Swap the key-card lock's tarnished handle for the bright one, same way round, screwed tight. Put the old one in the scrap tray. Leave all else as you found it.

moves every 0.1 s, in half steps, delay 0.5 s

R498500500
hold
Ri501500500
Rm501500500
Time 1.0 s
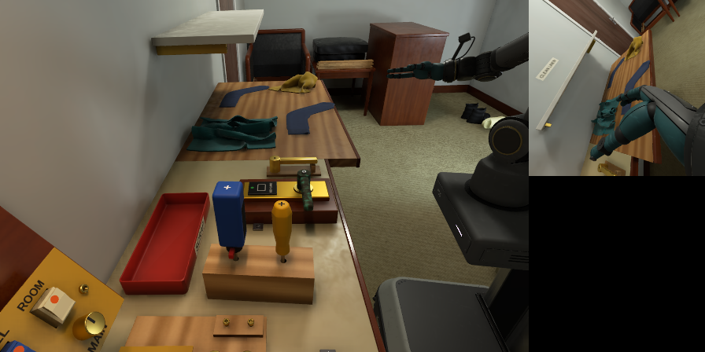C533 R597559480401494484483539590081t513490603i520589604m505590605e653518393

R498500502i502500500m502500500
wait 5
B503503500
B510512500
B520524500
B530536500
B537544500
B541548500
B541548500
B538544500
B531537500
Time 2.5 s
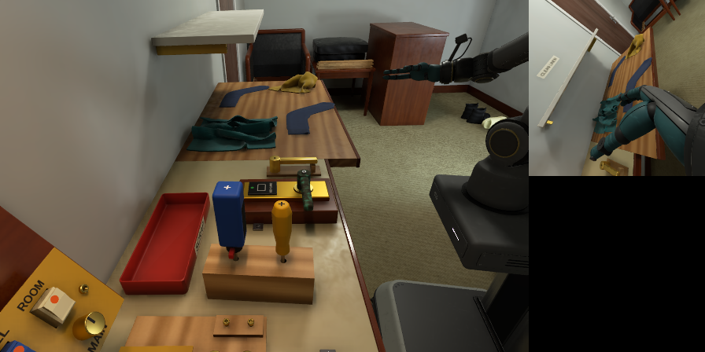C533 R591559475401494484483540590081t513490603i520589604m505590605e649518390

B522527500
B512514500
hold
hold
hold
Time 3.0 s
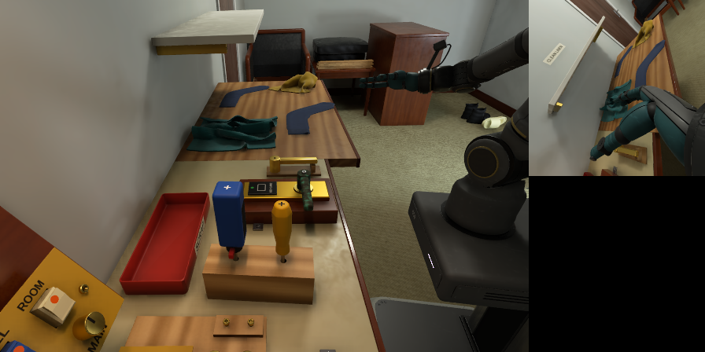C533 R567559455401494484483539590081t513490603i520589604m505590605e626518371

hold
hold
hold
R494498498502496500500t500501500i500497501m500499500
R489496493506492498500t500506501i500492501m500493500
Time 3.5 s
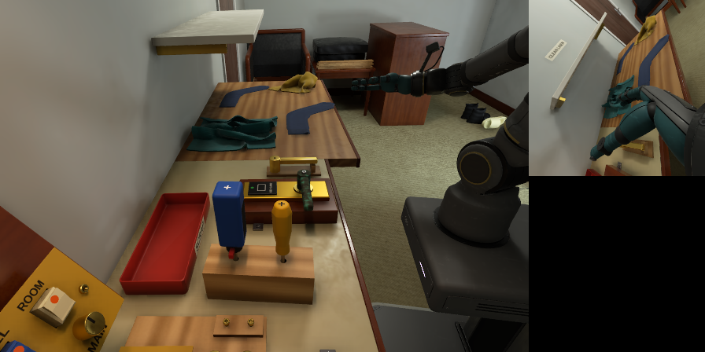C533 R563559452401494484483539590081t513490603i520589604m505590605e619518365

R479494486512484495500t500509501i500493501m500488500
R468490478517476493500t500508501i500495500m500489500
R458486471521468492500t500506500i500496500m500495500
R451484466525464492500t500504500i500496500m500497500
R447482460527460490500t500504500i500499500m500498500
R445480458529458490500t500515500i500493500m500491499
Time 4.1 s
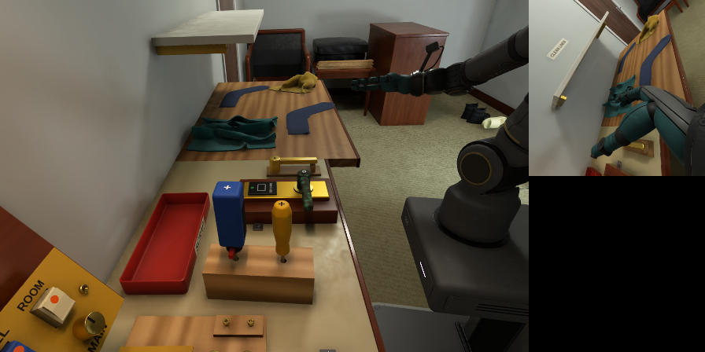C533 R562558451402495482481538591078t513493604i520583606m505585605e619518365

R445480458531458490500t500503500i500499500m500499500
R445480460531458490500t500497500m500502500
R445480458531458490500i500502500
R445480458529458490500
R443480458529458490500
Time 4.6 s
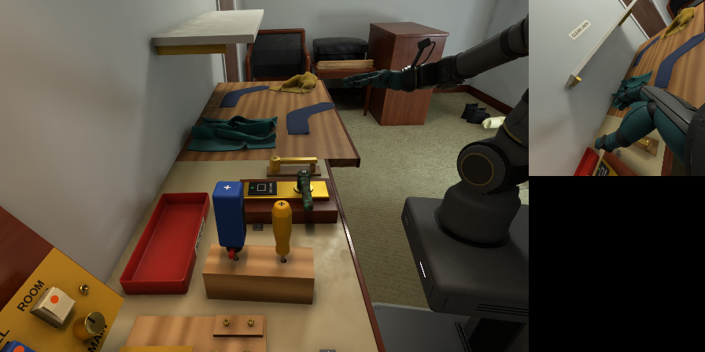C533 R554556444408505461464526589062t513502605i520578606m505576605e619517368

R443480458529458490500
R442480456529458490500
R442480456531458490500
R442480456529458490500
R442480456531458490500
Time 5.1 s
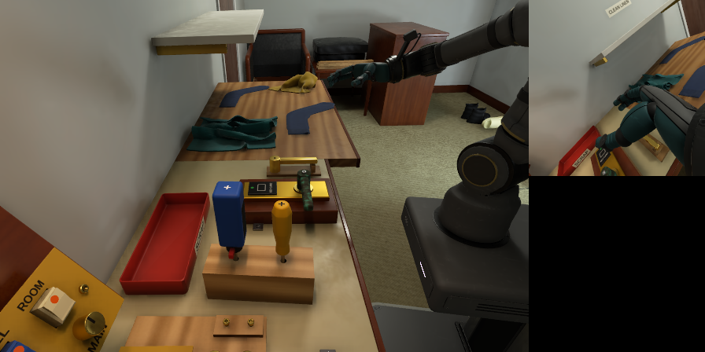C533 R544553435423521440441512580061t513502605i520576606m505576605e618516372

R444480454529458490500
R444480452531458490500
R446482450531458491500
R446482448531458491500
R448484446531458491500
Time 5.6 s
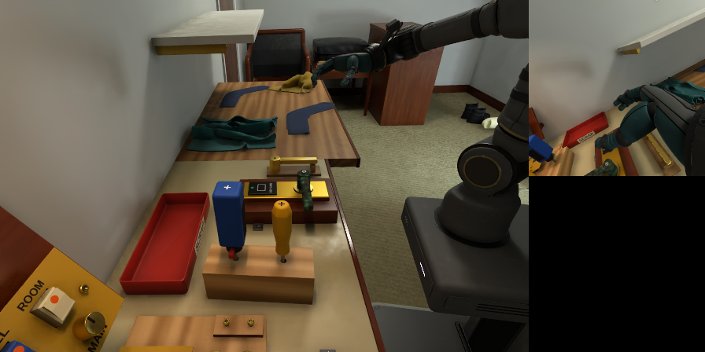C533 R534550426444540427421502561061t513502605i520576606m505576605e615515376

R447484444531460491500
R449484442531460491500
R449484440531460491500
R453486438532460493500
R453488434532460493500
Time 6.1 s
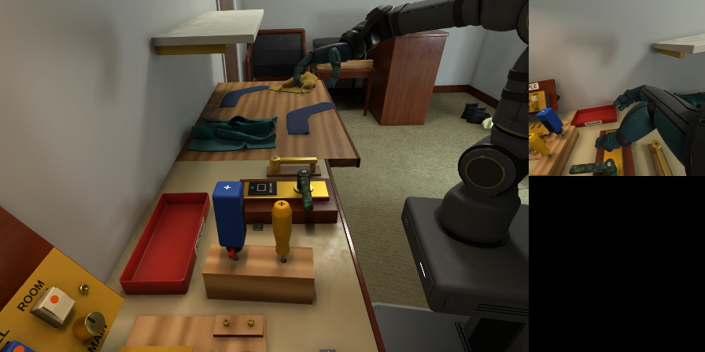C533 R524547417469558425407498537061t513502605i520576606m505576605e611515381

R456490431534460493500
R458490429534460493500
R460492425534460495500
R462492423534460497500
R463494419534462497500
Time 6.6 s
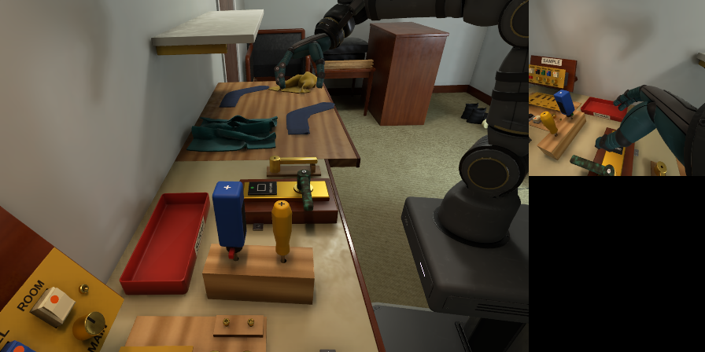C533 R516544405492575434400498510061t513502605i520576606m505576605e606515386

R467496416536462497500
R469498412536462499500
R473500410536462499500
R474502406534462501500
R478502401534462501500
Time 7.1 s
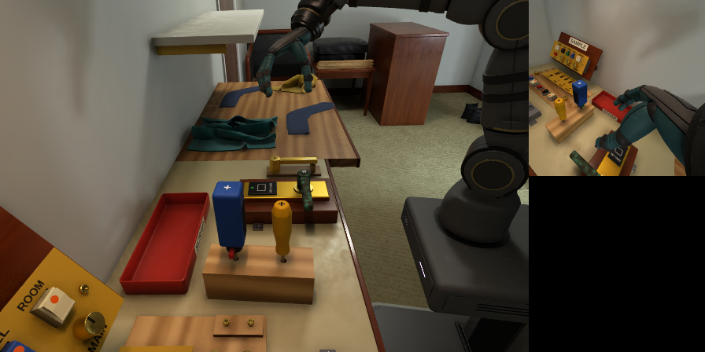C533 R508543392511588453402503483062t513502605i520576606m505576605e599516388

R482506397534462503500
R485508393536462503500
R489510391537462505500
R491512390537462505500
R491516390537462507500
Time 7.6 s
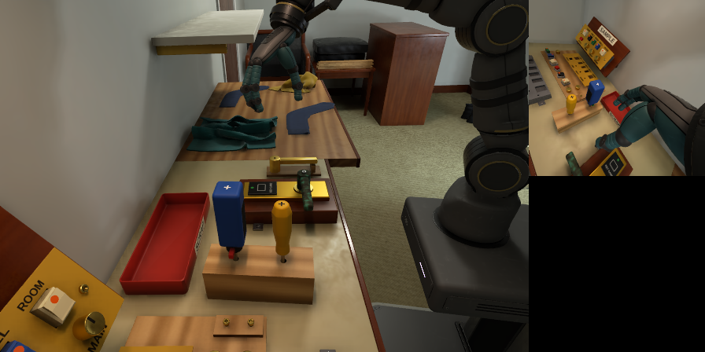C533 R503544376521596480409511460062t513502605i520576606m505576605e591518388

R492520394537462507500
R492526396537464507500
R490530400537464505500
R488536405537464505500
R485542411537464505500
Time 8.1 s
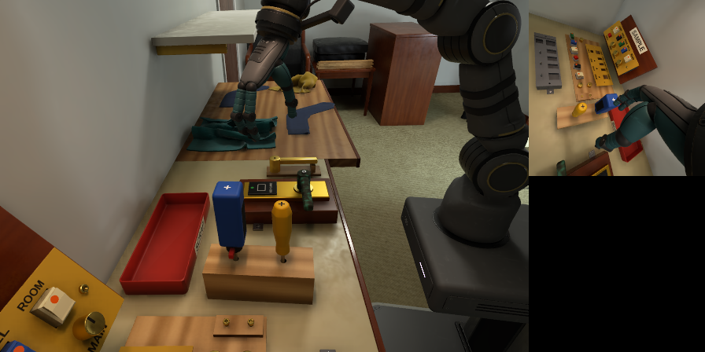C533 R501545356520598509421521442062t513502605i520576606m505576605e583521383

R484550419537464505500
R481562431539464505500
R474582450538464503500
R467602468540464503500
R463612485538468501500
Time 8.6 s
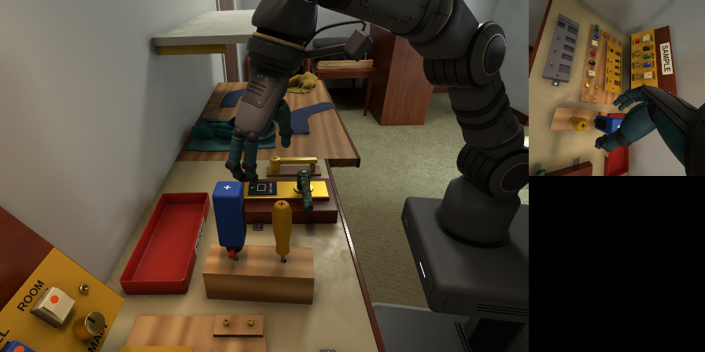C533 R498551337511593536436534431062t513502605i520576606m505576605e574527373

R464612497534472501500
R470592502526478502500
R478566504518484503500
R488538505510490501500
hold
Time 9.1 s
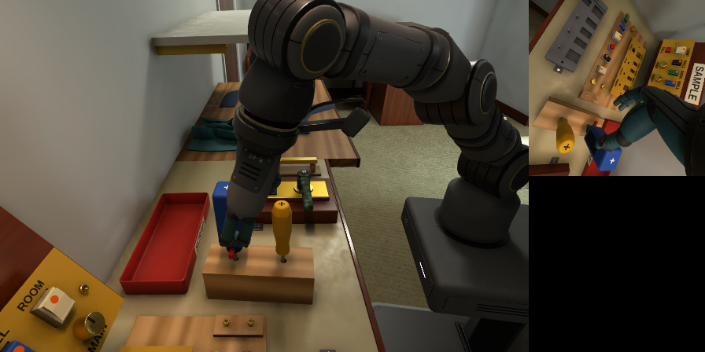C533 R493565326497580560452551429062t513502605i520576606m505576605e566537360

hold
hold
hold
hold
hold
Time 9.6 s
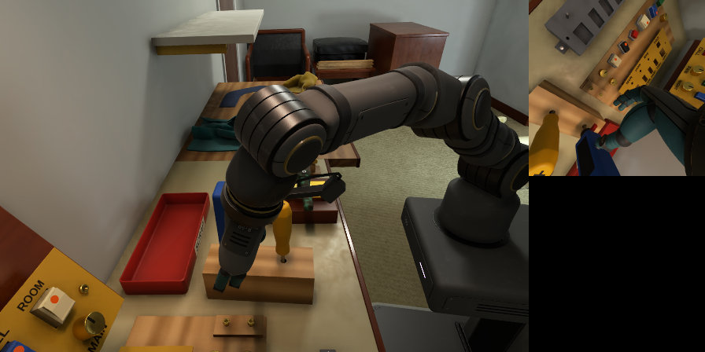C533 R488580326488570571461562432062t513502605i520576606m505576605e564542357

hold
R500496504
hold
hold
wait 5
R499510516
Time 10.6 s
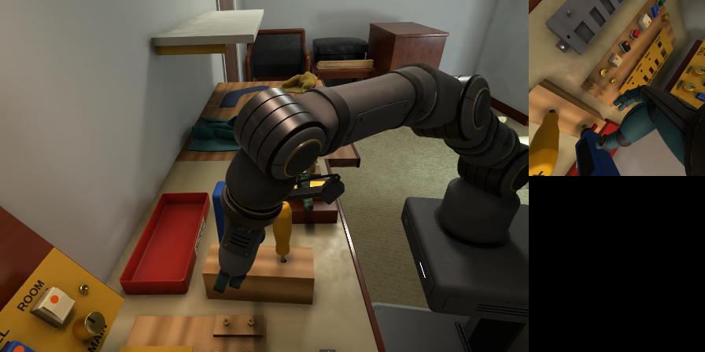C533 R488580327488570571461562432062t513502605i520576606m505576605e564542357

R498520530
R496530546
R496534552
R496536556
R497536558500502500500
R499528564e509476541
R501520562
R504510548
hold
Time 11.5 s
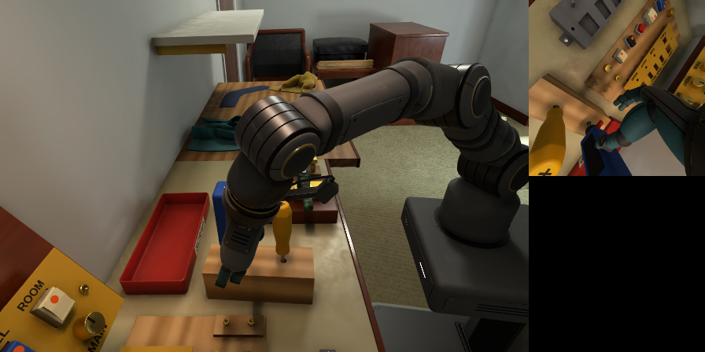C533 R487584332488570571461562432062t513502605i520576606m505576605e565538361

hold
hold
Rm500498501
Rm500498501
R500498504
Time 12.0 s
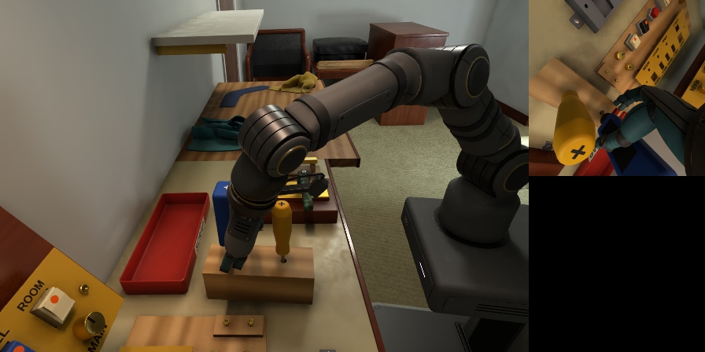C533 R487589343488570571460562432062t513502605i520576606m505577605e567533368

hold
hold
hold
hold
R497500490
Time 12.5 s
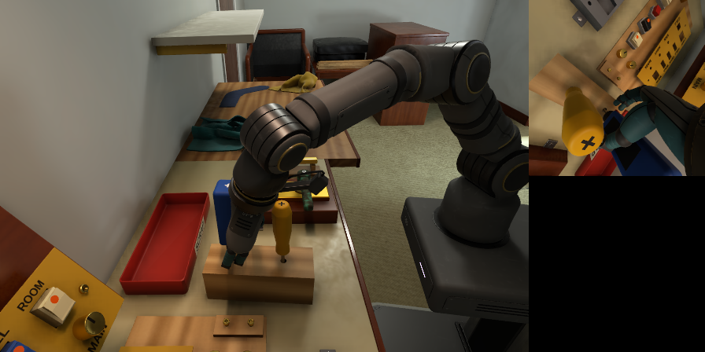C533 R488589344489570571460562432062t513502605i520576606m505577606e568533369

R498496476498498500500t500499500i500501500m500501500
R504486452492496503500
R515470431486490505500
R530448419477484508500
R544428422469478510500
R558408451463474513500
R567400487461470515500
R562404525461470515500
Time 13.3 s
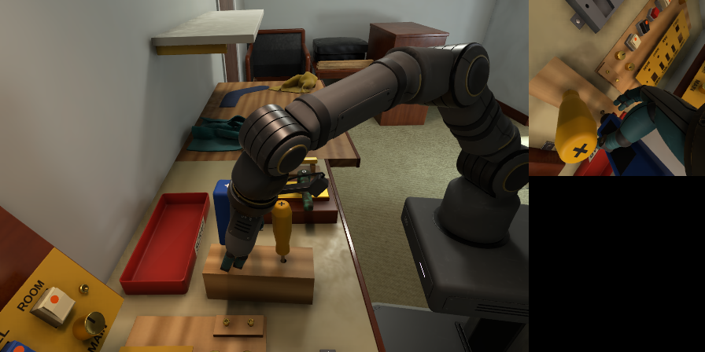C533 R487589342488570570461562432063t513501605i520577606m505577606e567533368

R548420552461472513500
R519448567461474511500
R490476573459474509500
R462500575456476507500
R442516575456478505500
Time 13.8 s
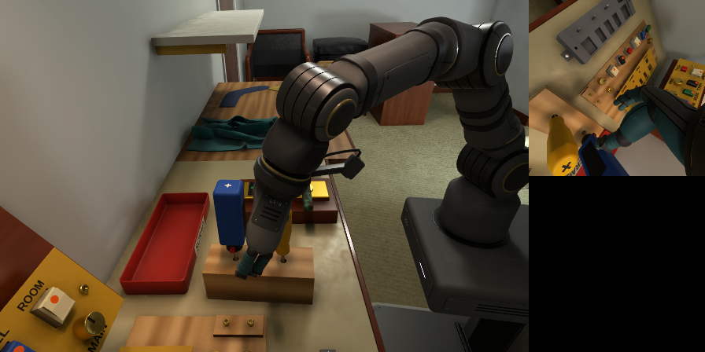C533 R495576328474581553468544416063t513501605i520577606m505577606e577525371

R427530562464482503500
R422536548474486502500t500502500i500498500m500498500
R432536529484492501500t500504500i500496500m500495500
R449530516
R470518506t500504500i500496500m500495500
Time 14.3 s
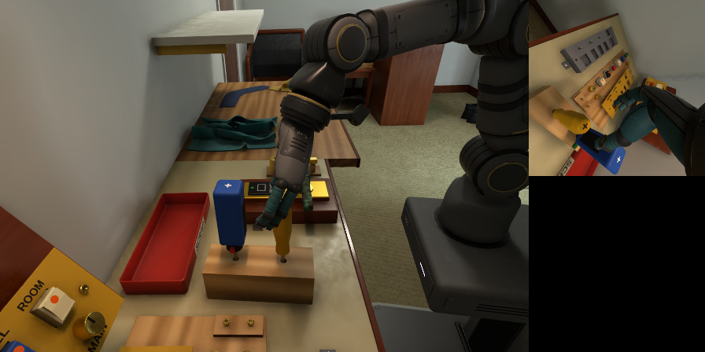C533 R498566338460589524482518403063t513501605i520577606m505577606e592518381

Rt500504500i500496500m500495500
Rt500504500i500496500m500495500
Rt500504500i500496500m500495500
R500500502t500504500i500496500m500494500
Rt500504500i500496500m500494500
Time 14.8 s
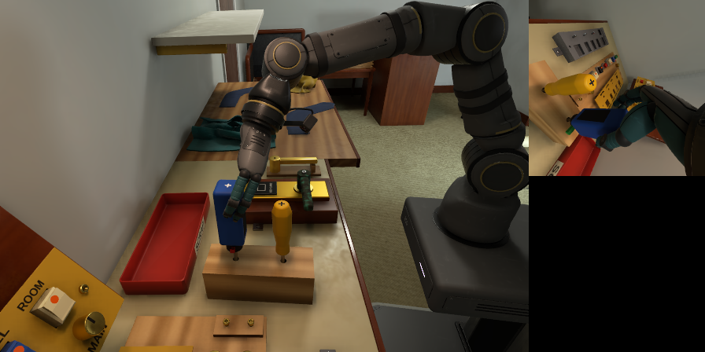C533 R485572347458591504491500400057t513504605i520574606m505573606e581523388

Rt500504500i500495500m500494500
Rt500504500i500495500m500499499
Rt500499500i500494500
Rt500501500i500499500m500497499
Rt501515498i499493499m500490498
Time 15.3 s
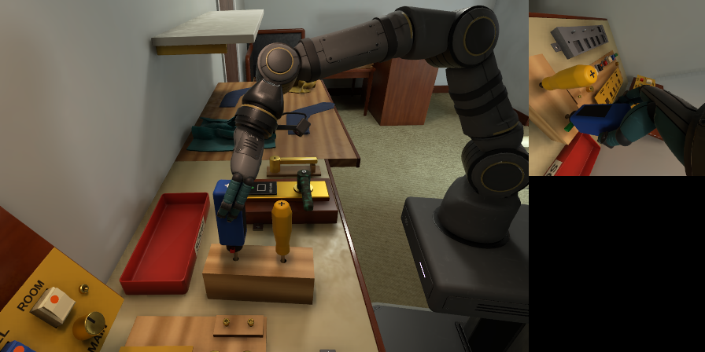C533 R483574347458591504491500400045t513509605i520568606m505566606e579524388

Rt502530492i499487497m500484495
R500496502t503538487i498481495m500480493
R500486502t503536487m499480492
R500470502t503537486i498480494m499478492
R500440502
R502412502
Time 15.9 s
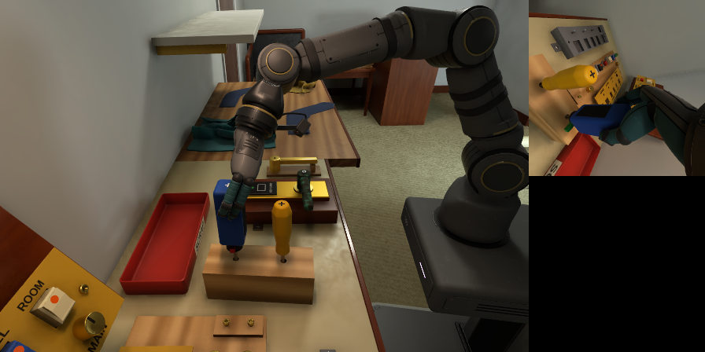C533 R484574347458591504491500400037t513513605i520563606m505563606e579524388

R505390510
R514382523500502502500
R532396556500506504500
R551420588498510506500
R565440613499512508500
R572452623499514508500
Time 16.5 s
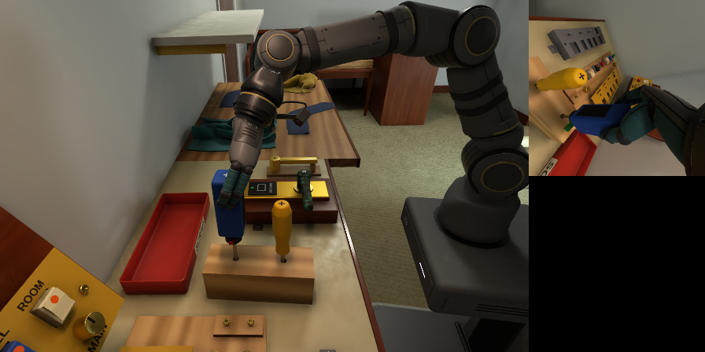C533 R483567347458591504491500400036t513514605i520562605m506562606e579523388

R574456625499514508500
R574458627501514508500
R576460628500514506500
R578460628500514502500
R580464626500512496500
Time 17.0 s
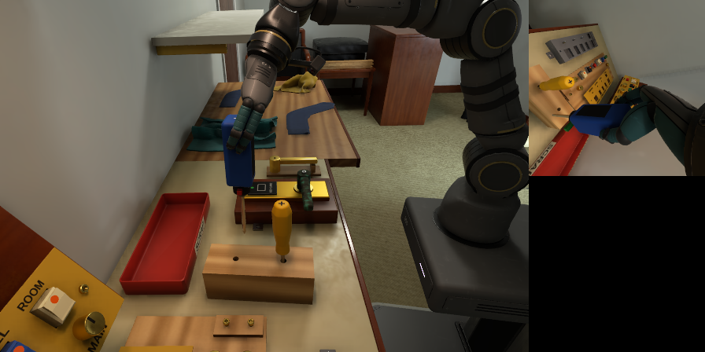C533 R489549357455589505487499401036t513514605i520562605m506562606e588520388

R582468622499510492500
R579478614499510486500
R572488601501508484500
R552506572
R532520544
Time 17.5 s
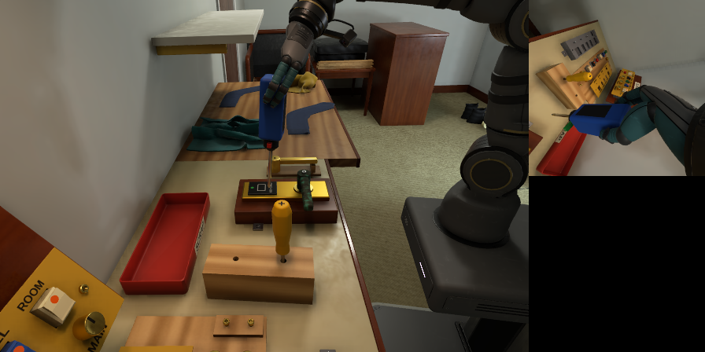C533 R504541381451587509478498403036t513514605i520562605m506562606e603516383

R514530521
R505526508
R502518504500500498500
hold
hold
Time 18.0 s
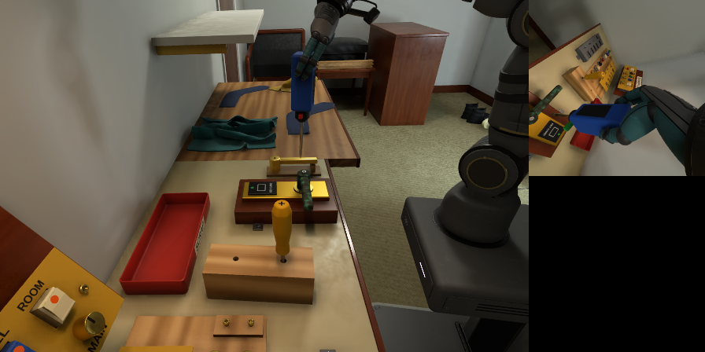C533 R518537402458590512472499404036t513514605i520562605m506562606e606515383

hold
hold
hold
hold
R498498500
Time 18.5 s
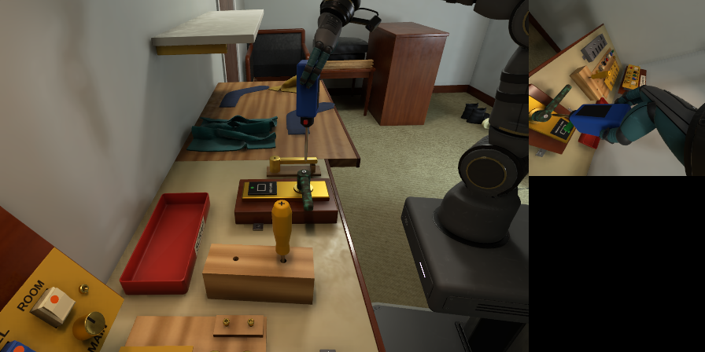C533 R520542405460591512471500404036t513514605i520562605m506562606e607515382

hold
R498500500
hold
hold
R500498500
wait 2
R500510500502500500500
R500522502504500502500
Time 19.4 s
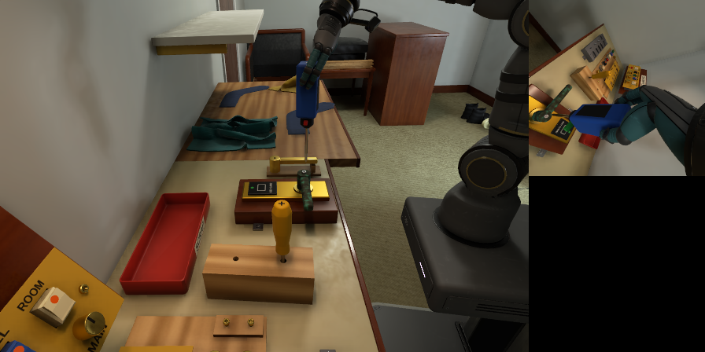C533 R520542405460591512471500404036t513514605i520562605m506562606e607515383

R500530502
R500528502
R500520500
R498514500
hold
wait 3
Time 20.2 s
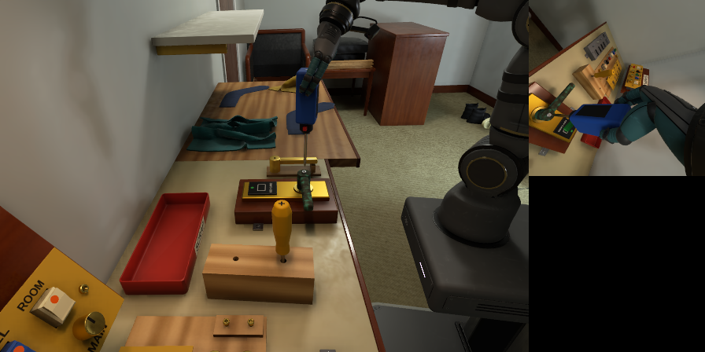C533 R520546405459590513471501404036t513514605i520562605m506562606e608515382

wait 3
R500502502
R500506502
R500512502
R500512502
R500510502
R500508502
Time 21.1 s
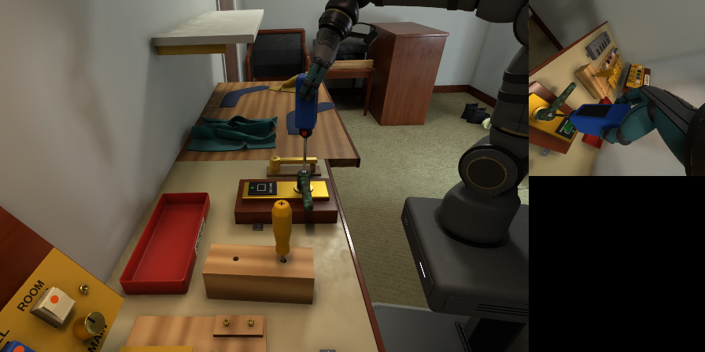C533 R520548405459590514471501404036t513514605i520562605m506562606e608515381

hold
hold
hold
hold
hold
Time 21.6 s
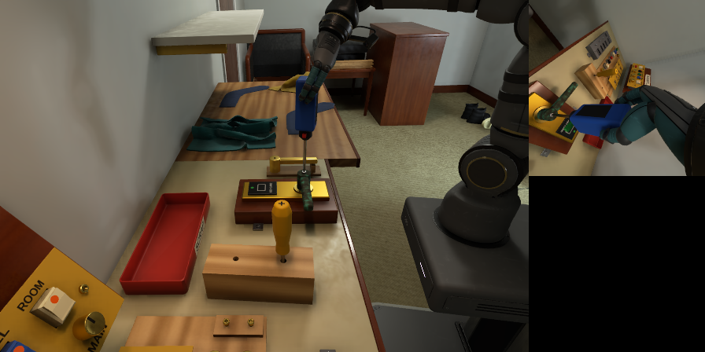C533 R520550405459590514471501404036t513514605i520562605m506562606e608515381

R498504502
hold
hold
R498504502
hold
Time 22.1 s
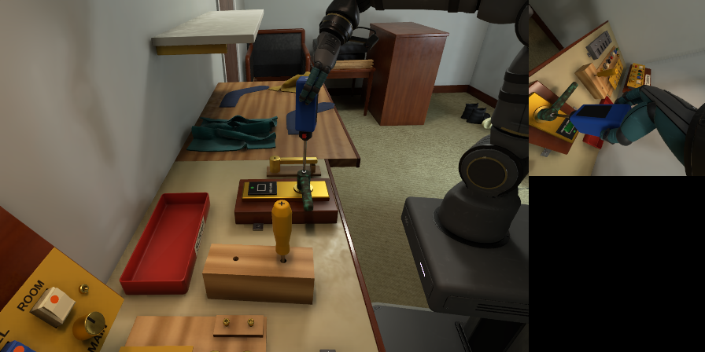C533 R520550405459590514471501404036t512514605i520562605m506562606e608515381

hold
hold
R498504502
Rt505538485i499482495
hold
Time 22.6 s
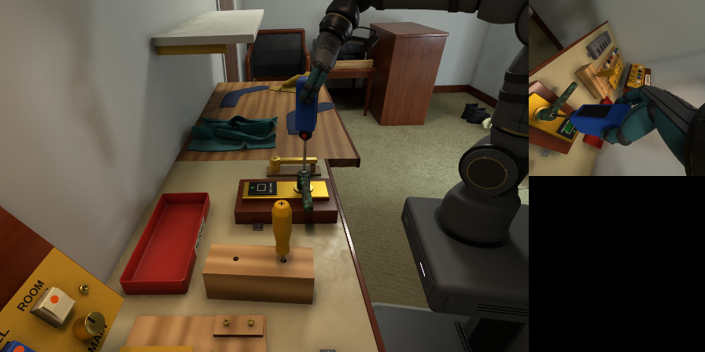C533 R520550405459590514471501404036t512514605i520562605m506562606e608515381

R498504502
hold
R498504502
hold
hold
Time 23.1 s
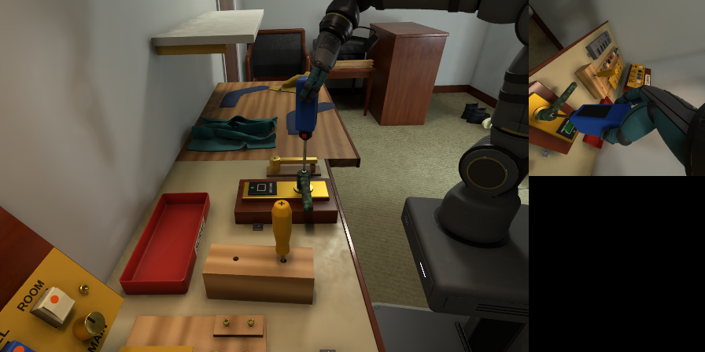C533 R520550405459590514471501404035t513514605i520562605m506562606e608515381

hold
hold
hold
hold
R498506502
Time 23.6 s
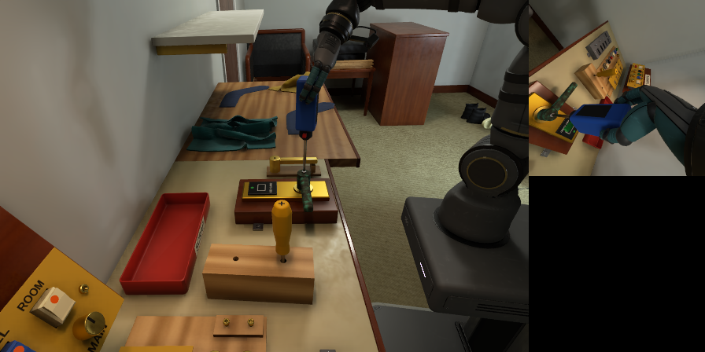C533 R520550405459590513471501404035t513514604i521562605m506562606e608515381

hold
hold
hold
hold
hold
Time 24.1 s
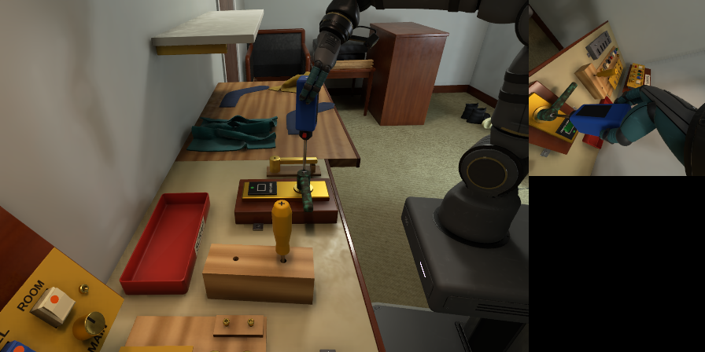C533 R520550405459590514471501404035t513514604i521562605m506562606e608515381

hold
hold
hold
R498506502
hold
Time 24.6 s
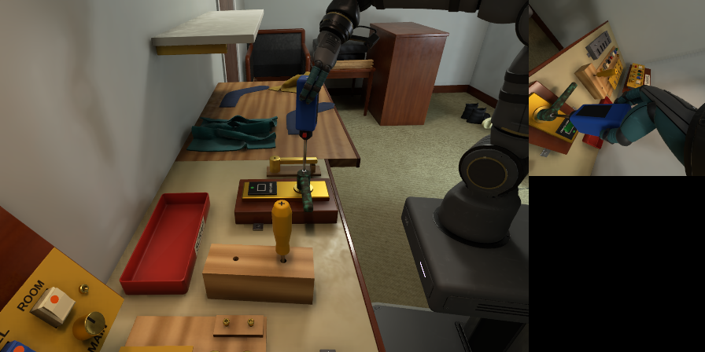C533 R520550405459590514471501404035t513514604i521562605m506562606e608515381

hold
hold
hold
hold
hold
